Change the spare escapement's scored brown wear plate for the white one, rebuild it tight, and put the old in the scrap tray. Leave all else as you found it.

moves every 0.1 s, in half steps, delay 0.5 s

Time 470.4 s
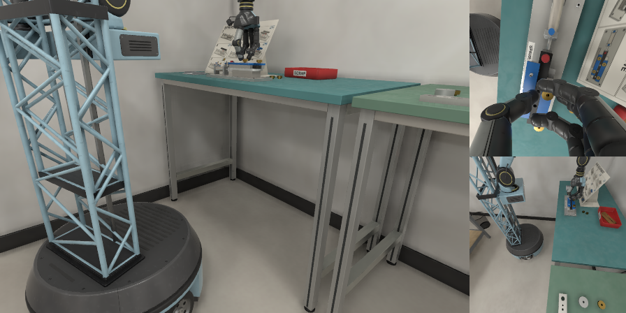C520 R513500574500600499550501587032t500471676i530491661m500527678r470482650e436353538

R500502500500402500500
R500506500500402502500
R500506500500424502500
R500504500500462500500
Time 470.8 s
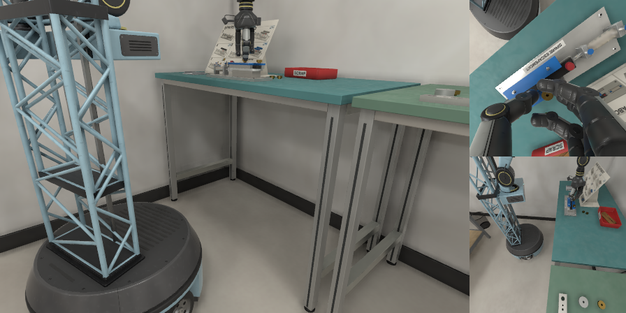C520 R513500574500600500489500599032t500471676i530491661m500527678r470482650e440352533

hold
hold
hold
Rt500508500m500490500
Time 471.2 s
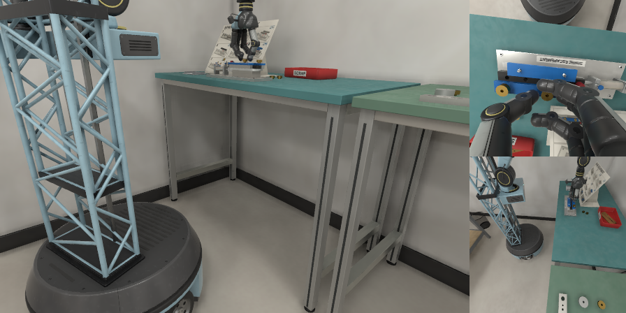C520 R513501574500600499427500569032t500471676i530491661m500527678r470482650e445351527

hold
hold
Rt500506500m500495500
Rt500508499m500491499
Rt500511498m500488498
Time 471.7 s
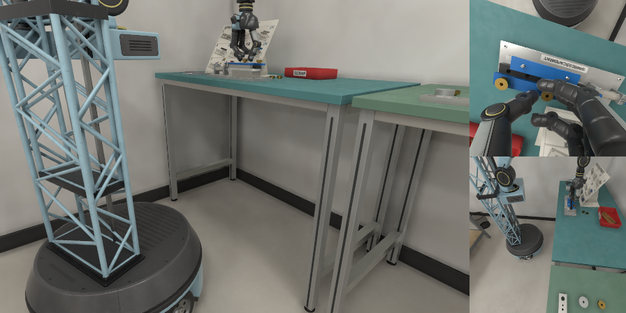C520 R513501574500600499421500562032t500471676i530491661m500526678r470482650e446351526

Rt500513497m500485496
Rt500515495m500482493
Rt500516494m500481493
Rt500516492m500480492
hold
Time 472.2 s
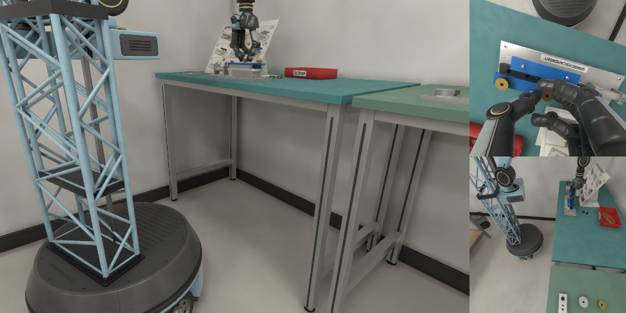C520 R513501574500600499422500562020t500477677i530491661m500520680r470482650e446351526

hold
R498502500500540500500
R500502500500580500500e479504527
R498502502500598500500
R500502502500600500500
R500502500500602500500
R500502500500602500500
R498502500500600500500e475508535
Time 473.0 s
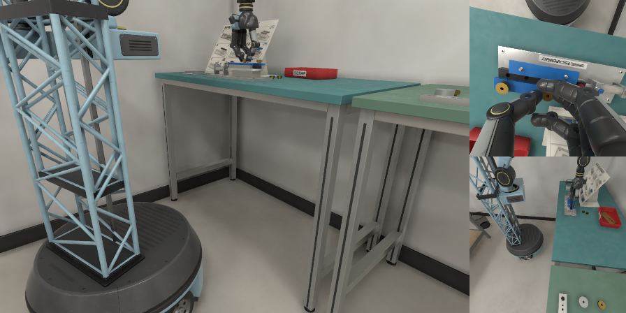C520 R513501574500600499434500575018t500478676i530491661m500520680r470482650e445351527

R498502500500600500500
R498502500500600500500
R500502500500600500500
R500502500500602500500
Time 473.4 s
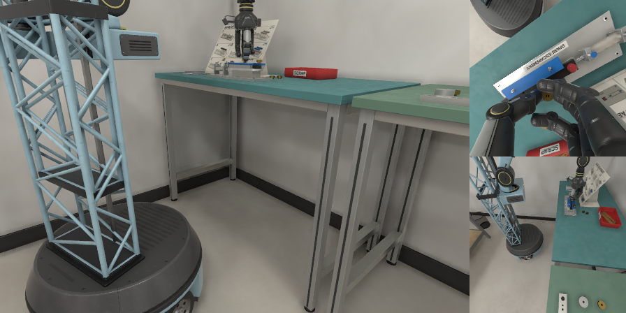C520 R513501574500600500510500600018t500478676i530491661m500520680r470482650e439353534

R498502500500602500500e470516539
R498502500500600500500
R498502500500600500500
R498502500500600500500
